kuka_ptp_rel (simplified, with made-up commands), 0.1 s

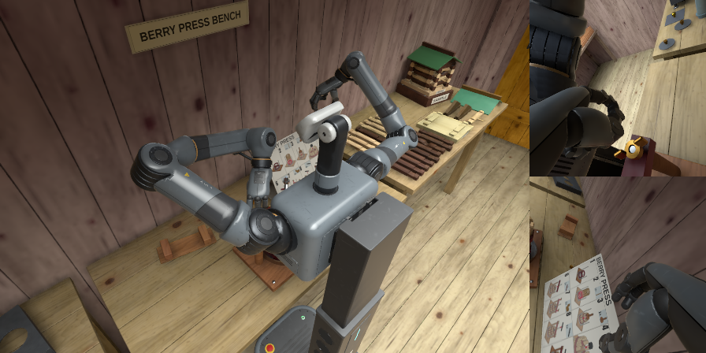R joints 2 81 40 106 114 -102 -27, 425 -439 403, 0 0 -100, 62 78 0, 47, tips 17 15 124, 26 79 125, 6 78 124, -13 40 66. L joints 120 60 -96 129 -39 100 36, 233 98 325, 0 -1 -100, 70 -71 1, 0, tips 37 -79 94, 30 -113 119, 6 -40 70, -13 -37 63. Torso joints 723. Base. Camera -314 519 1057, 58 -49 -66, -65 -76 -1

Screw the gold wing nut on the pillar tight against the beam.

R: GRIP(47.0)
L: SET_thumb({thumb_x -1.6, thumb_y -0.3, thumb_z -0.4})
L: SET_middle({middle_x 0.0, middle_y -0.6, middle_z -2.3})
L: SET_ring({ring_x 0.4, ring_y -1.0, ring_z -0.3})
